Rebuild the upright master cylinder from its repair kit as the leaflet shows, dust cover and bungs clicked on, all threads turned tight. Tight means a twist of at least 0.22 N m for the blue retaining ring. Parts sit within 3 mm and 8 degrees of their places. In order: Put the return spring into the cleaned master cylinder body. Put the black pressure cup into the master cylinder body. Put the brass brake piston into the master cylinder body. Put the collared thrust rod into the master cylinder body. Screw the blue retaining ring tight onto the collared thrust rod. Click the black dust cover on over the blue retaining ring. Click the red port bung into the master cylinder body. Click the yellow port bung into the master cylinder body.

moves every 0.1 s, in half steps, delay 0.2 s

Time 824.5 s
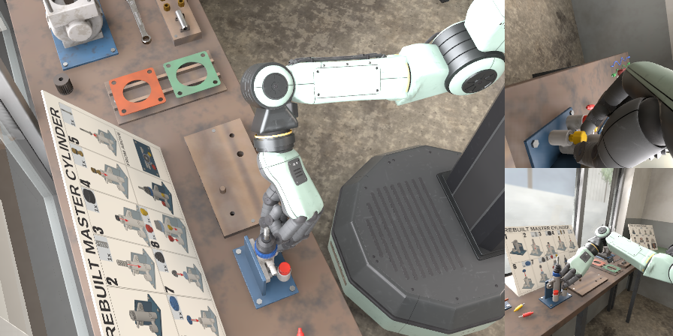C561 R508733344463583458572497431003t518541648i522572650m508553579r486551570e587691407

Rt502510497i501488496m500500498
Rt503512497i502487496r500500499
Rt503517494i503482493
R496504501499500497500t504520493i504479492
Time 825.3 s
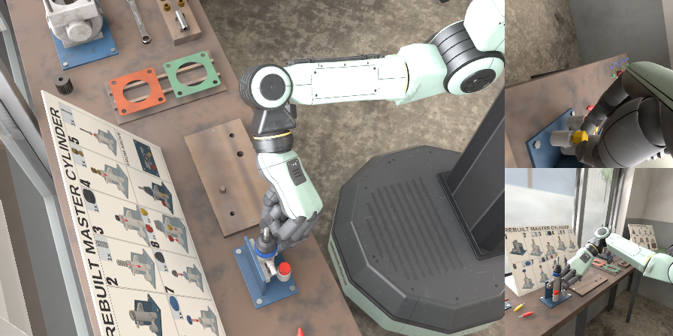C561 R508733344464582456573495432001t517543648i522572650m508554576r486552568e586691407

R492516504498482493500
R492516506499476496500
R492516504499474496500
R492516504501474496500t508517494
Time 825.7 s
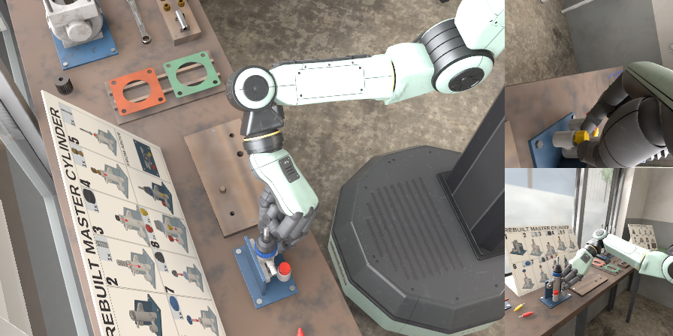C561 R508734344474582449581490442000t516544647i522573650m508554576r486552568e577688406

R493512502503478499500
hold
hold
hold
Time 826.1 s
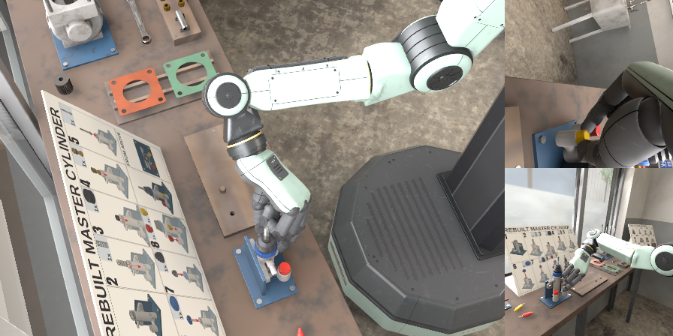C561 R507735344484582445589488457000t517545647i522573650m508554576r486552568e570685404

R500506500504500506500t503509498i501489497
R503502497505500510500t500501500i500500501
R503502499504500508500t500499500i500501500
hold
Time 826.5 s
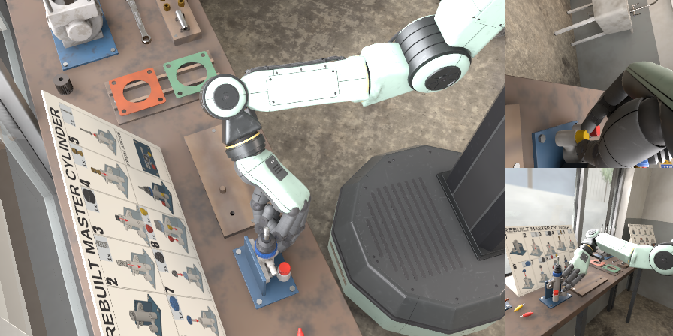C561 R507735344483582446590490457000t517544647i522573650m508554576r486552568e571685404

Rt501500499i500501499
R500500500t501500500
Rt501496500i500504500
R501496503t501497500i500502500
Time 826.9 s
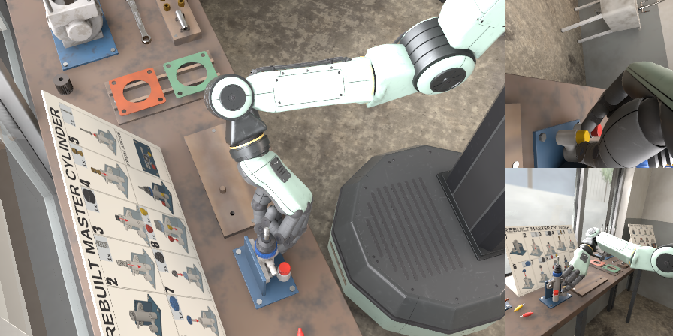C561 R507735344480582447590494457004t516542647i522575650m508554576r486552568e572686404

R508486515t501492500i499505500m500499504r500499503
R514472530499502502500t501490501i498507500m500500507r500499506
R518454542496510505500t502487501i498510500m500500507r500499506
R520444548493520508500t502488501i499511500m500500504r500499507
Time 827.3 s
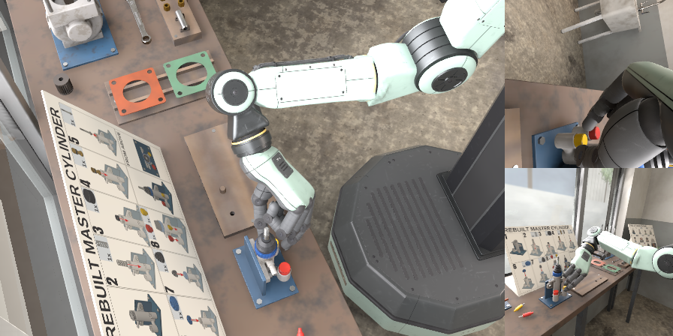C561 R509733346480582447590494457011t517536648i521580650m508553578r486551569e573686404

R520444548493528510500i499506500m500500503r500499506
R519446546489532513500t501495500m500499506r500498505
R519448546489532513500
R518450543489532513500
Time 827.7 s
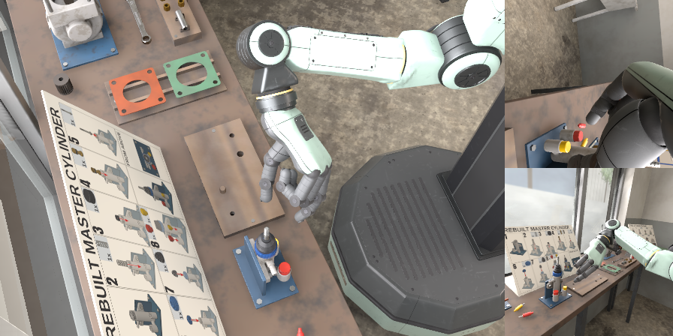C561 R512721357465578448581498442030t519523649i519591650m508553584r486549578e586691410

R512454542489530513500
R509462537492526512500
R503480518496518507500
R496498501497510503500
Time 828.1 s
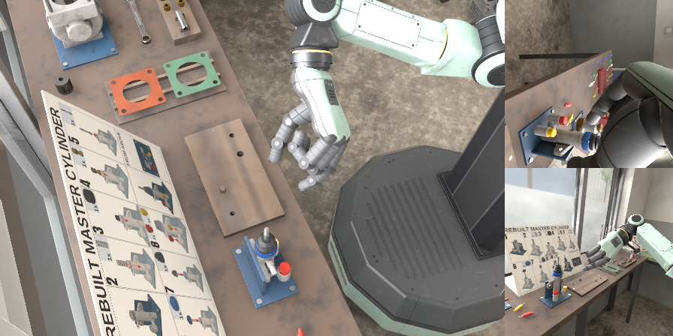C561 R515709368444569454564501423031t519522649i519591650m508552589r486548579e606694413

R495504496
hold
hold
hold
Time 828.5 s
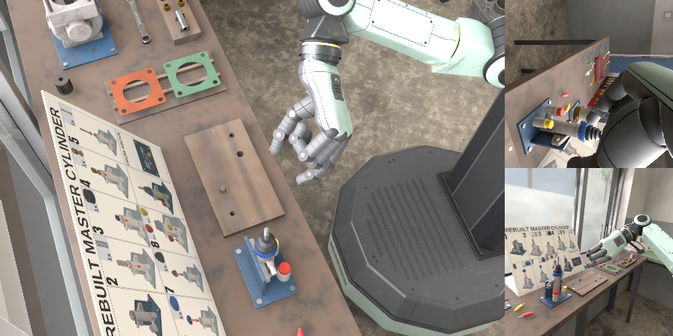C561 R514708368441567455561500420031t519522649i519591650m508552589r486548579e608694413

hold
hold
hold
hold
R500500500
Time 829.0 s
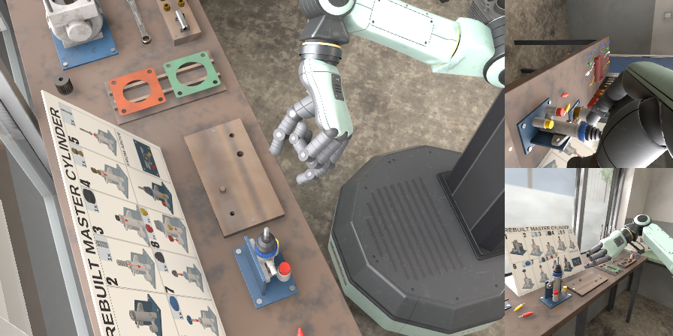C561 R514708368441567455561500420031t519522649i519591650m508552589r486548579e608694413

hold
hold
hold
hold
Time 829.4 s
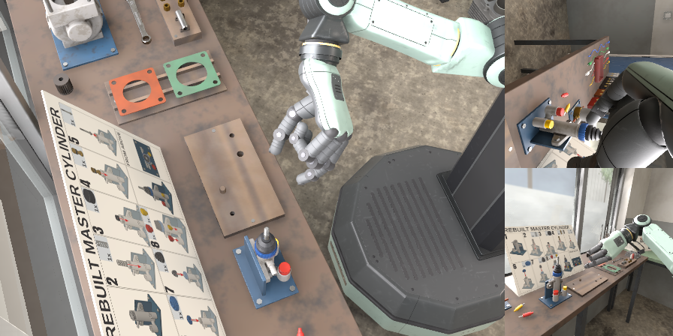C561 R514708368441567455561500420031t519522649i519591650m508552589r486548579e608694413

hold
hold
hold
hold
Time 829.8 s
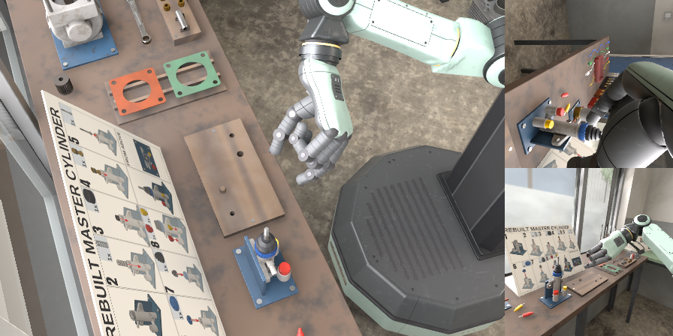C561 R514708368441567455561500420031t519522649i519591650m508552589r486548579e608694413

done
